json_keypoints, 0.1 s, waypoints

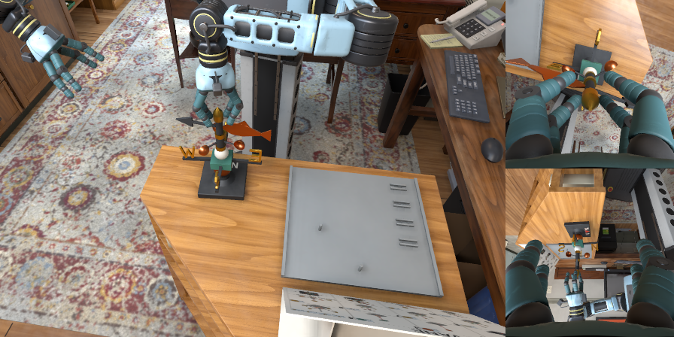R 428 -334 1068, -14 63 -76, -98 -21 0, 112, tips 19 -66 131, 19 66 131, -19 66 131, -19 -66 131. L 430 32 1040, 12 7 -99, 47 -89 0, 33, tips 19 25 131, 19 -25 131, -19 -18 133, -19 21 133. Base. Camera 1004 319 1584, -62 -22 -75, -34 94 1
{"right": {"points": [444.7, -409.3, 1159.5, 492.9, -319.7, 1067.9, 364.1, -347.5, 1067.7], "thumb": [18.6, -65.9, 131.1], "index": [18.6, 65.7, 131.2], "middle": [-18.6, 65.8, 131.2], "ring": [-18.6, -65.8, 131.2]}, "left": {"points": [415.9, 24.4, 1159.0, 442.6, 8.7, 1040.1, 417.8, 55.9, 1040.2], "thumb": [18.9, 24.6, 130.6], "index": [18.6, -24.9, 130.7], "middle": [-18.6, -18.4, 132.8], "ring": [-18.6, 20.5, 133.1]}, "base": [0.0, 0.0, 0.000]}

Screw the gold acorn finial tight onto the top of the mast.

{"right": {"points": [444.3, -409.1, 1159.6, 493.0, -320.2, 1067.7, 364.0, -346.9, 1067.9], "middle": [-18.6, 65.7, 131.2], "ring": [-18.6, -65.7, 131.2]}, "left": {"points": [415.2, 24.8, 1158.5, 445.4, 31.0, 1039.7, 397.9, 50.5, 1039.8], "thumb": [18.9, 23.6, 130.7], "index": [18.6, -24.4, 130.8], "middle": [-18.6, -17.9, 132.6]}, "base": [-0.3, 0.2, 0.000]}
